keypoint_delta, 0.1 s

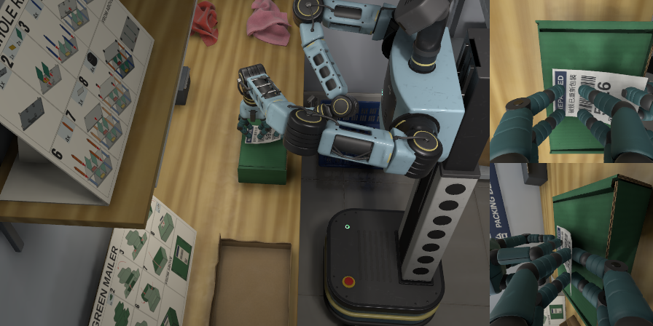R 62 1334 1185, -84 53 7, 53 85 -5, 0, tips 19 -6 130, 19 6 130, -19 4 131, -19 -7 130. L -13 1337 1190, 0 100 0, 100 0 -9, 16, tips 19 16 131, 19 -16 131, -19 -16 131, -19 16 131. Base. Camera 2235, -3 78 62, 100 3 0

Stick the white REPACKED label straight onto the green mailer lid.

R500500500t500508496i500490496m500488493r500513493 L500517500500500500500500500t500500500i500500500m500500500r500500500
